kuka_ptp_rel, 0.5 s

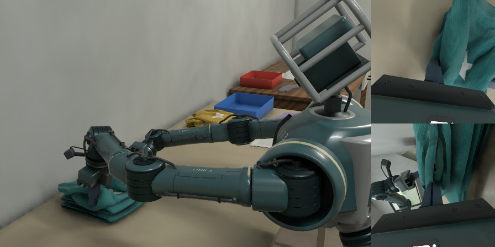R joints 75 14 -84 28 -23 73 -13, 635 -37 79, 1 96 -29, 10 -29 -95, 2. L joints 87 15 -87 54 80 -78 40, 646 105 62, 22 -5 -97, 0 -100 5, 0. Torso joints 287. Base. Camera -121 1066 676, 42 -86 -30, -90 -44 0

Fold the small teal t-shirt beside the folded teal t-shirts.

R: GRIP(0.0)
L: PTP_REL {A1 4.84, A2 0.61, A3 1.11, A4 -0.22, A5 4.41, A6 -3.35, A7 -1.00}
L: GRIP(15.9)
